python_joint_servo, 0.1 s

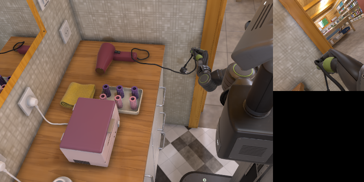R joints 92 134 36 128 -39 82 33, 215 -531 911, 78 -61 -13, -62 -79 0, 0, tips 14 55 109, 24 62 112, 7 58 117, -11 58 111, -28 60 99. Torso joints 776. Camera 248 425 1794, 17 -60 -78, -98 -18 -8
arm.servo_j([1.603, 2.342, 0.627, 2.237, -0.684, 1.431, 0.571])
arm.gripper.move(0.000)
arm.move_thumb(0.014, 0.055, 0.109)
arm.move_index(0.024, 0.062, 0.112)
arm.move_middle(0.007, 0.058, 0.117)
arm.move_ring(-0.011, 0.058, 0.111)
arm.move_little(-0.028, 0.060, 0.099)
torso.move(0.776)

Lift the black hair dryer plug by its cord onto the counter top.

arm.servo_j([1.600, 2.343, 0.629, 2.240, -0.681, 1.432, 0.570])
arm.move_thumb(0.027, 0.093, 0.075)
arm.move_index(0.023, 0.051, 0.109)
arm.move_middle(0.004, 0.036, 0.105)
torso.move(0.783)
